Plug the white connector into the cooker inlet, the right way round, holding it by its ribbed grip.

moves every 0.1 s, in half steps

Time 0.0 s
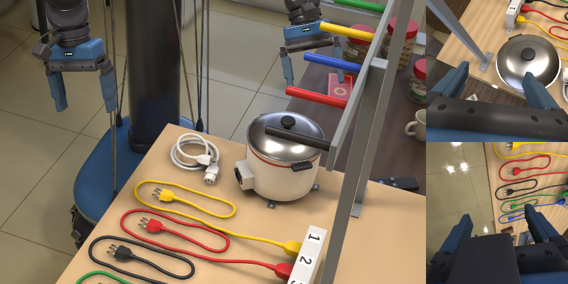C540 R450708516516595472594477476094e430684606 L564714552519570431405531506094e530693667

hold
R507500503500506498500 L500496502
R516504507500516498494 L502492501
R533508511497532495500 L505486503
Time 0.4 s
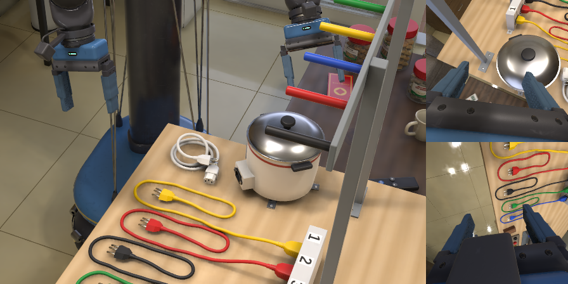C540 R452709517514594470592476468088e431684607 L564713552519570431405531506094e530693667

R553510516493550489494 L508478506
R567514521493562487500 L508474508
R573516524492570483494 L510472508
R573516524491572480500 L510470508
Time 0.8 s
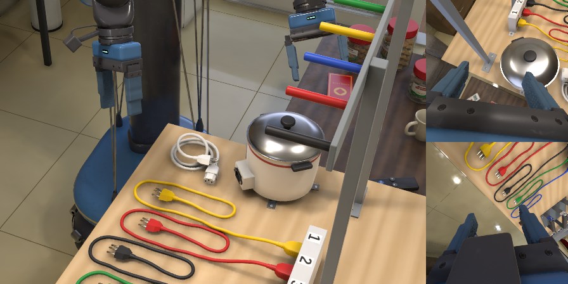C540 R467712522507591459563464431076e435687614 L566708553519570431405531506094e531693666

R571514522490572476494 L508470508
R569516521488572474500 L508470506
R566514519487572472495 L508472506
R564512520486570468500 L510472508
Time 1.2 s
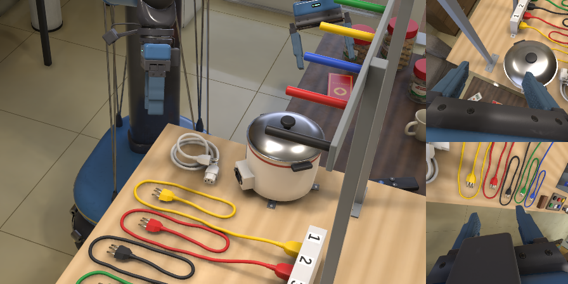C540 R482715526499586449510449414065e440688620 L568701555519570431405532506094e531693664

R562512518486570466494 L510470508
R558512519486568466500 L510470508
R554510518485566464494 L510470506
R551510517485566460500 L508470506
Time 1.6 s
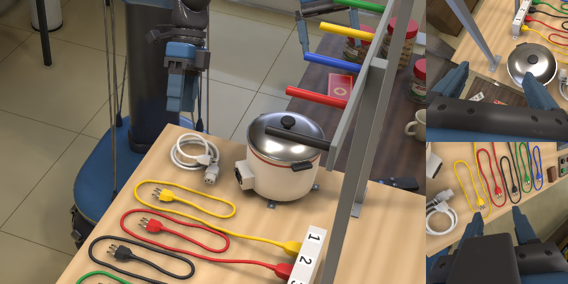C540 R495718530493581441453445431053e445687622 L570694557519570431405531506094e532692662

R549510515484564459494 L508470508
R542510515484564459500 L508472508
R540508513484564457494 L508474506
R538506512483564453500 L507478504
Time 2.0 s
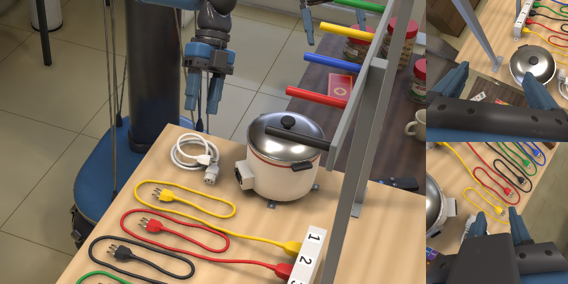C540 R505720533488576436412461471041e451686622 L572689558519570431405531506094e534692660

R533506511485562452495 L505484505
R527504508485558452500
R518502506486554456500 L500496500
R512502505490542465500
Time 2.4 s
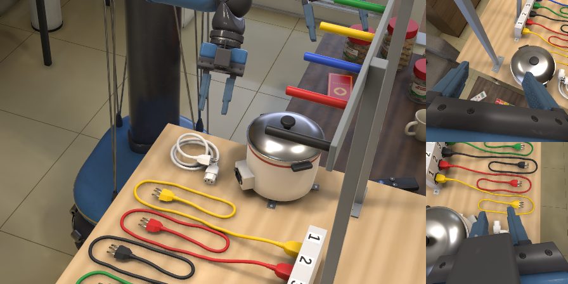C540 R510721535485573434401493515036e455684622 L572687559519570431405531506094e534692659

R507500503494526475500
R502500501497514486500 L500500500
hold
hold
R500500500500500500500
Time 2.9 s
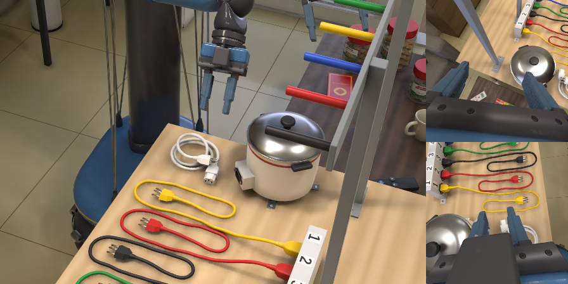C540 R511721535485573433403502524036e455684622 L572687559519570431405531506094e534692659

R500504500 L500504500
R500514500e500516500 L500514500e500516500
R500528500e500532500 L500528500e500532500
R500542500e500540500 L500542500e500540502
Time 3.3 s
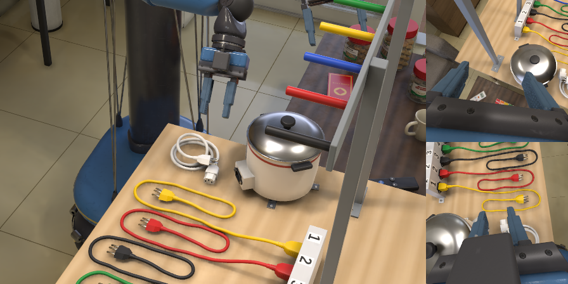C540 R511725535485573433403502524036e455688622 L572691559519570431405531506094e534695659

R500550500e498540500 L500550500e497540507
R500546500e498540500 L500546500e497540505
R500538500e500540500 L500538500e500540500
R500538500e500540500 L499538502e500540500
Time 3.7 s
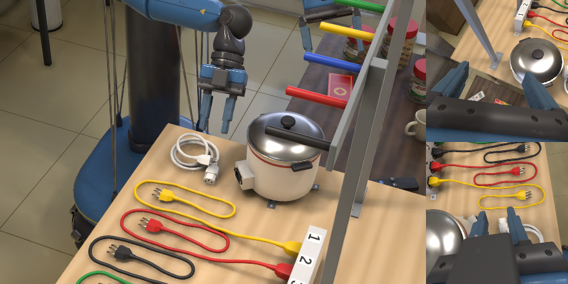C540 R511735535485573433403502524036e455696622 L572701559519570431405531506094e534704660

R500540500e500540500 L499540502e500540500
R500540500e500540500 L500540500e500540500
R500540500e500540500 L500540500e500540500
R500540500e500540500 L500538500e500540500
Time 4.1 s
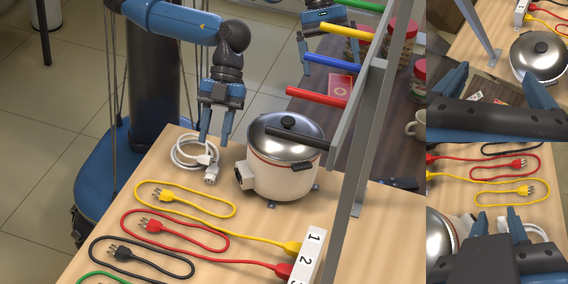C540 R511744535485573433403502524036e455705622 L572710559519570431405531506094e534713660

R500536502e500540500 L500536500e501540498
R500530502e500540500 L500530500e503540495
R500520500e500534500 L500520500e503532493
hold
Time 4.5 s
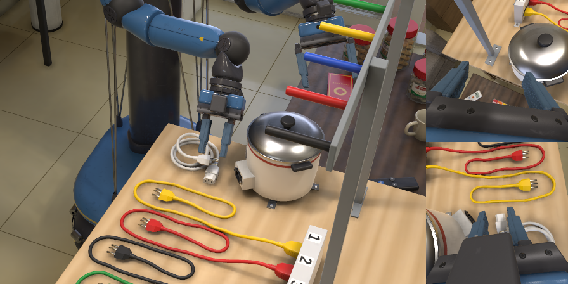C540 R511751535485573433403502524036e455714622 L572717559519570431405531506094e534722659

hold
hold
hold
hold
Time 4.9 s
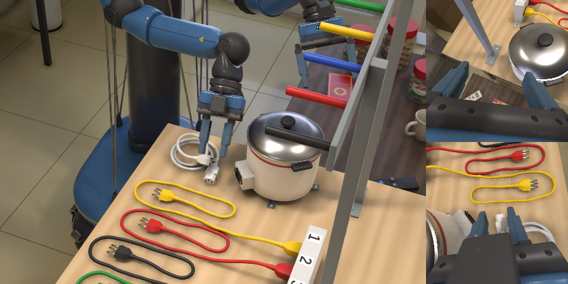C540 R511751535485573433403502524036e455714622 L572717559519570431405532506094e534722659

R498512499502500500500
R497524495504500499500
R498534490506500499500
R498540490505500497500
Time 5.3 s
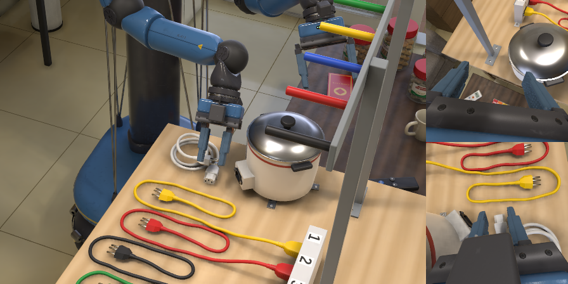C540 R510757534486575436403502524036e456714621 L572717559519570431405531506094e534722659

R498544492
R499542494502500500500
R500534498
R499526504
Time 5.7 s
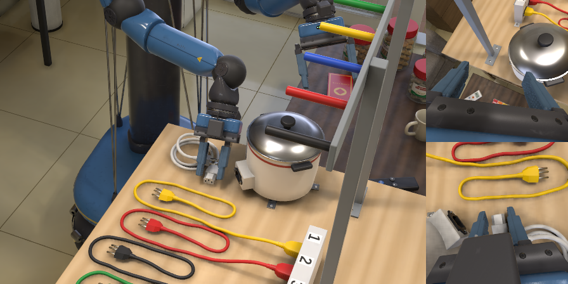C540 R510765533486576437403502524036e456713619 L572717559519570431405531506094e534722659

R503516512
R504506518
R504502518
R504502518
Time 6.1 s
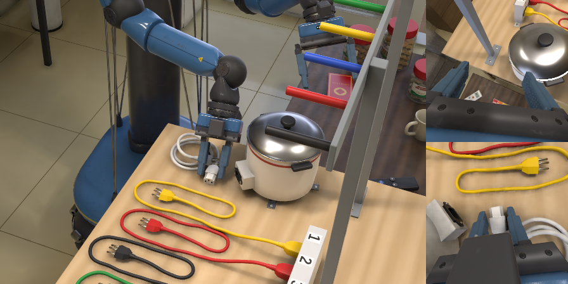C540 R511767536486576437403502524036e456714621 L572717559519570431405531506094e534722659

R503502514
R500502508
hold
hold
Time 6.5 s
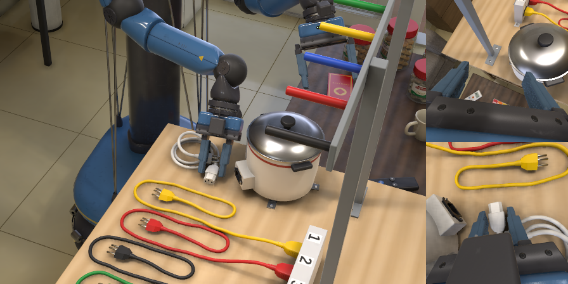C540 R511767537486576437403502524036e455714622 L572717559519570431405531506094e534722659

R500500502502500500464
hold
hold
hold
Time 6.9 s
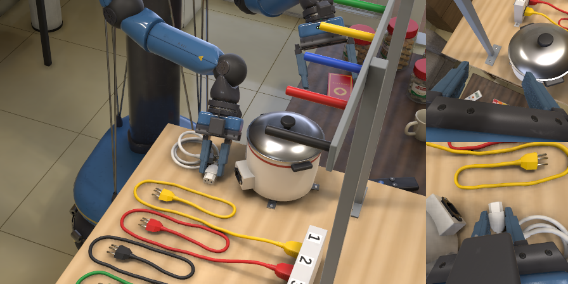C540 R511767538486577437403502524028e455714622 L572717559519570431405531506094e534722659

hold
hold
L500500500
R500500500
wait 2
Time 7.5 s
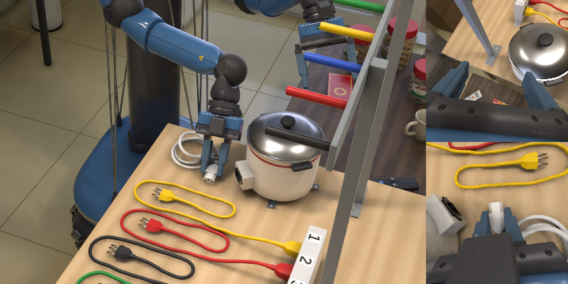C540 R511767538486577437403502524027e455714622 L572717559519570431405531506094e534722659

R500494500
R500482500
R500464498498498500500
R500448498496494501500
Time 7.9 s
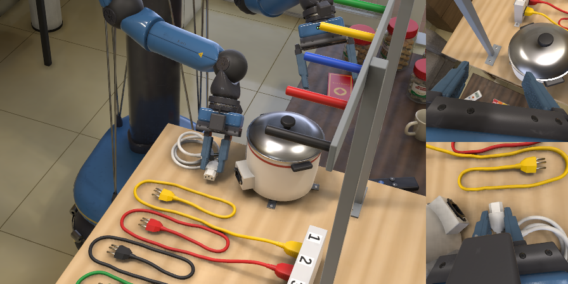C540 R511763538487576437403502523027e455714622 L572717559519570431405531506094e534722659

R500430498494488501500
R499418496492484502500
R500414492488478503500
R500420492488470503500
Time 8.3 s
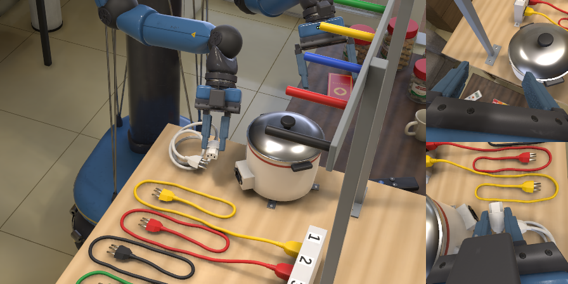C540 R511746537495572431401502510027e451716624 L572717559519570431405531506094e534722659

R500434490490462502500
R501448487494456501500
R501464487496450501500
R501474487496446499500
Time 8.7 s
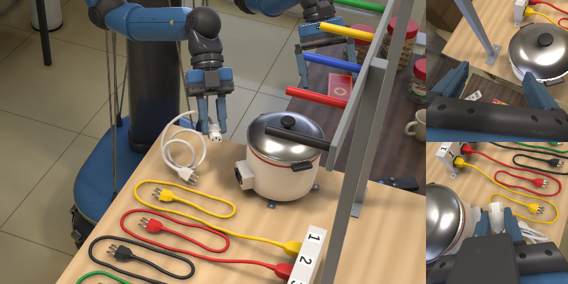C540 R511734534518569430403501477027e445718626 L572717559519570431405531506094e534722659

R501476487498444499500
R500476490498444499500
R500480490498444500500
R502486489498442500500
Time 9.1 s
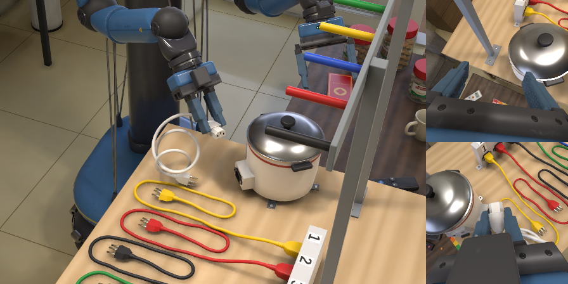C540 R511730532546567442421501438027e440719625 L572717559519570431405531506094e534722659

R502492489498442500500
R500502490500444502500
R502508489501444504500
R502512489501442506500
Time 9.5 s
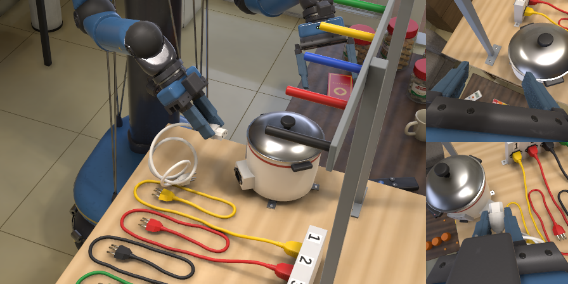C540 R512730529566568467455501411027e439717616 L572717559519570431405531506094e534722659

R500516492501442506500
R498516492501444506500
R498518490501446506500
R498524492501450506500
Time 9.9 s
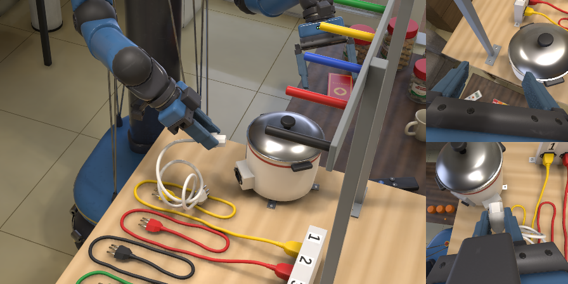C540 R512734527570571498497501400027e442709601 L572717559519570431405531506094e534722659

R503536495499458506500
R505550497498468509500
R510562500496474511500
R513568501496480511500
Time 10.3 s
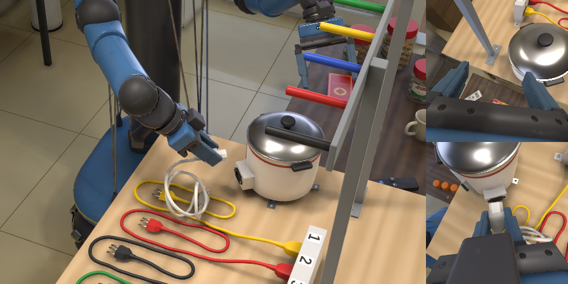C540 R513745526564575517524501403027e446702591 L572717559519570431405531506094e534722659

R513562501498486511500
R513554501498490509500
R513542501497494505500
R511530504497498503500
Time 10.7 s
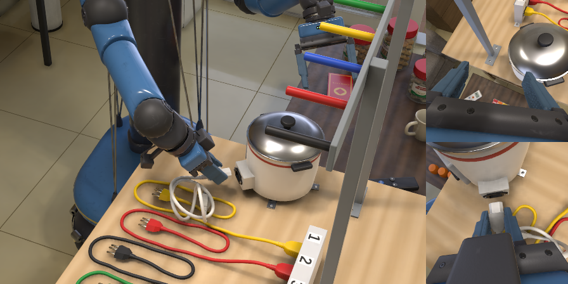C540 R516757526558579521532502405027e450697586 L572717559519570431405531506094e534722659

R509518504499500502500
R505510503
R502504500
hold
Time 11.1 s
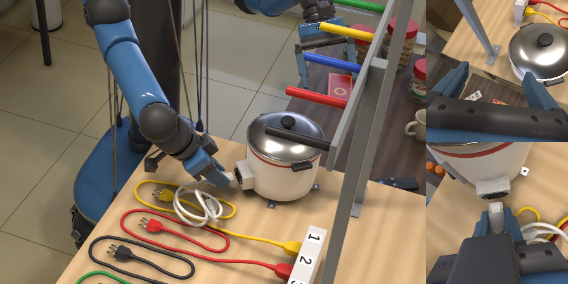C540 R517760527557580520532501405027e451696586 L572717559519570431405531506094e534722659

hold
hold
hold
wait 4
R502498501
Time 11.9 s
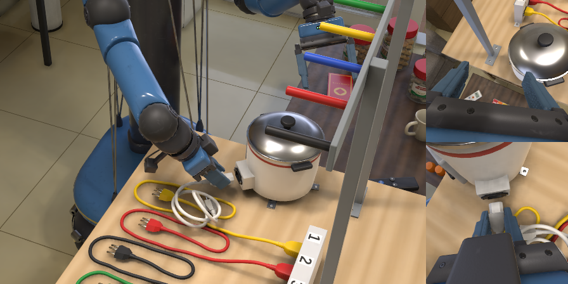C540 R517760527557580520532501405027e451696586 L572717559519570431405531506094e534722659

R507498503
R509498502500498500500
R509498502
R509498504
